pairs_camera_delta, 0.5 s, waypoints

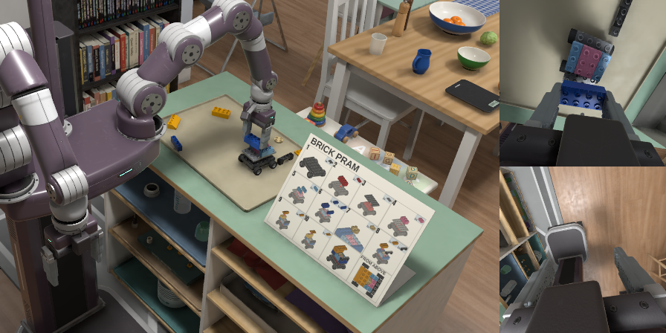R -367 209 1321, -11 78 61, -71 37 -60, 94. L 17 -86 1998, -11 78 62, 74 48 -47, 62. Base. Camera 1283, 11 -78 -61

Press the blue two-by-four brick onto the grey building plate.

R: position x=+0 y=+0 z=+0 rotation rx=+0.0 ry=-0.1 rz=+0.1 | L: position x=-9 y=+9 z=+10 rotation rx=-0.9 ry=+7.3 rz=+6.1 grip=-10 | base forward=+0 left=+0 turn_left=-0.1
